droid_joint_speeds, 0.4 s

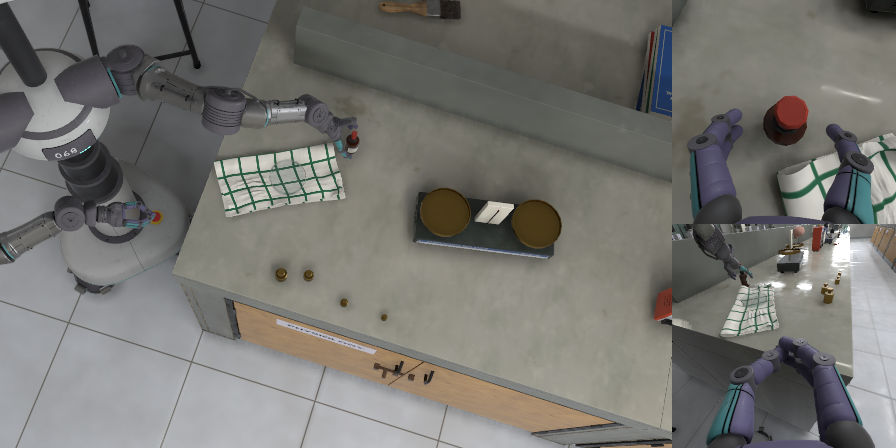R joints 65 31 97 125 26 34 -46, 300 88 965, 36 88 -31, 93 -37 0, 0, tips 0 -2 96, 8 1 97, -8 2 96. L joints 105 29 -57 68 95 -31 33, 318 601 895, 35 51 -79, 82 -58 0, 69, tips 0 41 96, 8 -39 97, -8 -39 97. Torso joints 309. Camera 897 75 2622, -22 22 -95, 47 88 9

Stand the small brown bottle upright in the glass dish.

[0.00, 0.00, 0.00, 0.00, 0.00, 0.00, 0.00, 1.00, 0.000, 0.000, 0.000, 0.000, 0.000, 0.000, 0.000, 0.000, 0.000, -0.06, 0.03, 0.02, -0.10, -0.04, 0.00, 0.08, 0.25, 0.000, -0.010, 0.001, 0.000, 0.000, 0.000, 0.000, 0.008, 0.001, 0.000]
